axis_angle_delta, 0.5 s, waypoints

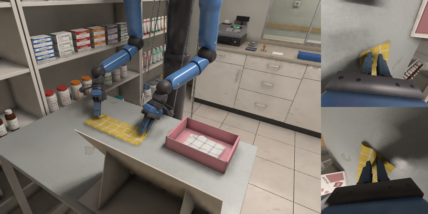R 438 -171 849, 48 32 -82, -68 -46 -57, 18. L 424 110 849, 56 -14 -82, 79 -20 58, 18. Base. Camera 1089 553 1439, -76 -41 -50, -50 87 4

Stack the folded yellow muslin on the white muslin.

right position: -2.6 -1.7 2.1
left position: -3.0 0.7 2.1; rotation: -0.05 -0.97 -0.23 0.1
base: 0.0 0.0 0.0
